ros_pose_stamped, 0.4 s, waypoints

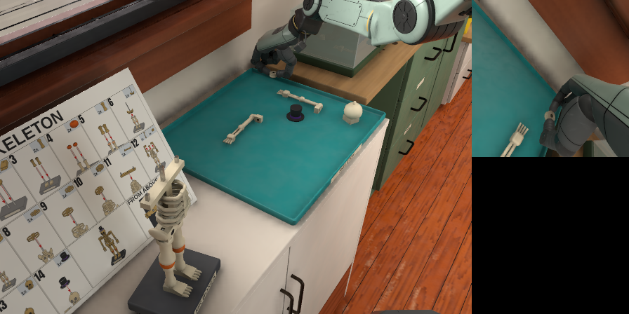R 656 -358 39, 0 -17 -99, 100 0 0, 7, tips 22 37 128, 24 73 131, 8 52 77, -13 50 69. Camera 165 718 694, 38 -68 -63, -87 -49 0
pose: {position: {x: 0.6557, y: -0.3584, z: 0.0393}, orientation: {x: 0.703, y: 0.706, z: -0.061, w: 0.061}}
gripper: {position: 0.0068}
thumb: {thumb_x: 0.0223, thumb_y: 0.0366, thumb_z: 0.1284}
index: {index_x: 0.0242, index_y: 0.0727, index_z: 0.1308}
middle: {middle_x: 0.0079, middle_y: 0.0523, middle_z: 0.0769}
ring: {ring_x: -0.0134, ring_y: 0.0499, ring_z: 0.0693}

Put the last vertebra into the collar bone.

pose: {position: {x: 0.6529, y: -0.3440, z: 0.0553}, orientation: {x: 0.700, y: 0.709, z: -0.061, w: 0.061}}
gripper: {position: 0.0000}
thumb: {thumb_x: 0.0224, thumb_y: 0.0396, thumb_z: 0.1269}
index: {index_x: 0.0249, index_y: 0.0682, index_z: 0.1291}
middle: {middle_x: 0.0079, middle_y: 0.0530, middle_z: 0.0760}
ring: {ring_x: -0.0134, ring_y: 0.0505, ring_z: 0.0681}
